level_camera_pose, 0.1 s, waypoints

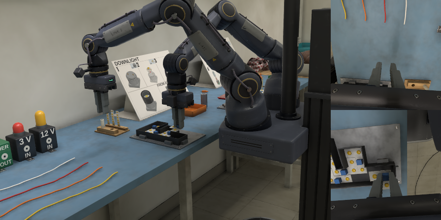R 27 412 1268, 1 100 1, 78 0 -63, 13. L -232 324 1199, 1 100 0, -78 1 63, 18. Base. Camera 486, -2 27 96, 100 6 0
R507603567501600501578500437013 L442581550501600500422501563018 B500500500

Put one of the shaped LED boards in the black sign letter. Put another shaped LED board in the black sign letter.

R507607567500600500578500438007 L442581550500600500421501562019 B500501500
